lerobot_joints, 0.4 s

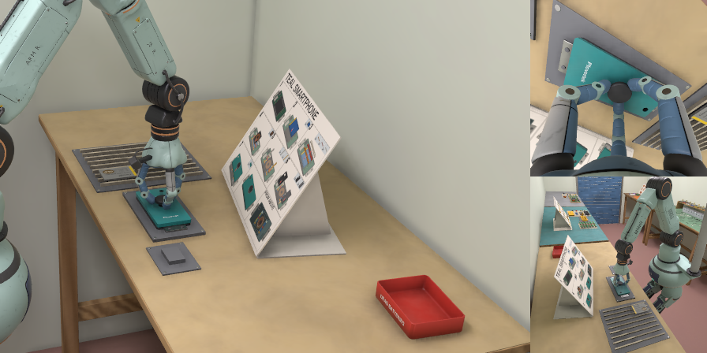R joints -17 20 121 -6 30 -67, 371 121 38, 0 0 -100, 2 100 0, 29, tips 0 -21 146, 21 11 146, -19 11 146. Torso joints 240. Base. Camera -189 -1517 907, 40 82 -42, 91 -41 7
{"j1.pos": -17.0, "j2.pos": 20.3, "j3.pos": 120.9, "j4.pos": -5.5, "j5.pos": 29.7, "j6.pos": -67.4, "grip.pos": 20, "thumb_x.pos": 0.0, "thumb_y.pos": -21.0, "thumb_z.pos": 145.6, "index_x.pos": 20.6, "index_y.pos": 11.3, "index_z.pos": 145.6, "middle_x.pos": -19.2, "middle_y.pos": 11.2, "middle_z.pos": 145.8, "t1.pos": 239.8, "forward.pos": 0.0, "left.pos": 0.0, "turn_left.pos": 0.0}

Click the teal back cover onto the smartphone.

{"j1.pos": -17.0, "j2.pos": 21.8, "j3.pos": 120.8, "j4.pos": -5.9, "j5.pos": 28.3, "j6.pos": -66.9, "grip.pos": 9, "thumb_x.pos": 0.0, "thumb_y.pos": 3.1, "thumb_z.pos": 132.5, "index_x.pos": -10.1, "index_y.pos": -6.1, "index_z.pos": 125.6, "middle_x.pos": 11.0, "middle_y.pos": -6.0, "middle_z.pos": 125.6, "t1.pos": 239.7, "forward.pos": 0.0, "left.pos": 0.0, "turn_left.pos": 0.0}
